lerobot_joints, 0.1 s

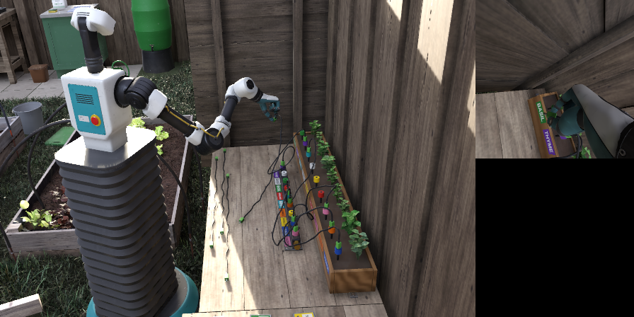R joints 22 38 96 6 -82 18, 508 -530 198, -1 -31 -95, 90 -41 13, 0, tips 15 38 124, 16 59 125, 7 45 63, -11 42 56, -22 42 51. Torso joints 420. Base. Camera -1388 -1251 1066, 80 39 -47, 41 -91 -6
{"j1.pos": 22.3, "j2.pos": 37.5, "j3.pos": 96.2, "j4.pos": 6.2, "j5.pos": -81.9, "j6.pos": 18.4, "grip.pos": 0, "thumb_x.pos": 15.3, "thumb_y.pos": 37.6, "thumb_z.pos": 123.9, "index_x.pos": 15.9, "index_y.pos": 59.1, "index_z.pos": 124.8, "middle_x.pos": 6.6, "middle_y.pos": 45.2, "middle_z.pos": 62.5, "ring_x.pos": -10.5, "ring_y.pos": 42.4, "ring_z.pos": 55.8, "little_x.pos": -22.0, "little_y.pos": 41.6, "little_z.pos": 50.8, "t1.pos": 419.5, "forward.pos": 0.0, "left.pos": 0.0, "turn_left.pos": 0.0}

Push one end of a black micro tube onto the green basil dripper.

{"j1.pos": 27.9, "j2.pos": 34.7, "j3.pos": 88.1, "j4.pos": 1.6, "j5.pos": -79.6, "j6.pos": 5.0, "grip.pos": 0, "thumb_x.pos": 18.0, "thumb_y.pos": 63.1, "thumb_z.pos": 112.4, "index_x.pos": 20.7, "index_y.pos": 33.4, "index_z.pos": 112.9, "middle_x.pos": 6.6, "middle_y.pos": 45.2, "middle_z.pos": 62.4, "ring_x.pos": -10.8, "ring_y.pos": 42.7, "ring_z.pos": 55.5, "little_x.pos": -21.5, "little_y.pos": 41.2, "little_z.pos": 51.1, "t1.pos": 419.5, "forward.pos": 0.0, "left.pos": 0.0, "turn_left.pos": 0.0}
